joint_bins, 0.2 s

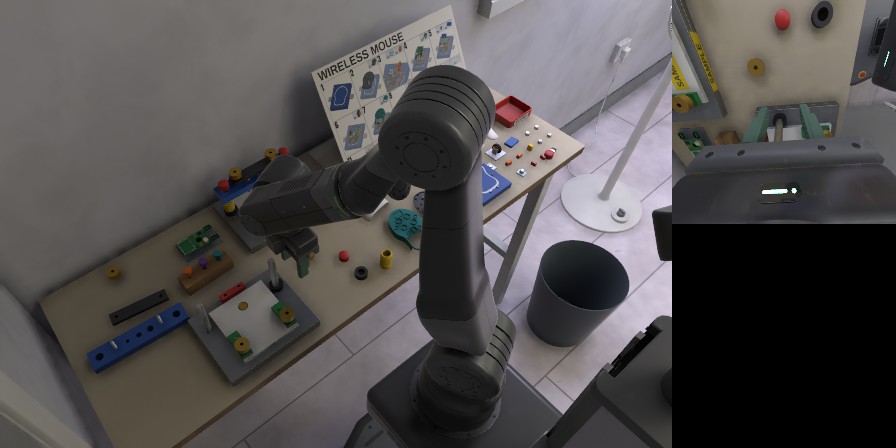R joints -25 21 106 0 52 115, 418 99 80, 0 0 -100, -100 -1 0, 44. Torso joints 365. Base. Camera -125 396 945, 51 -38 -77, -62 -79 -2

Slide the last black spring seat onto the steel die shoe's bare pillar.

147 115 144 128 125 109 103 128 128 128 128
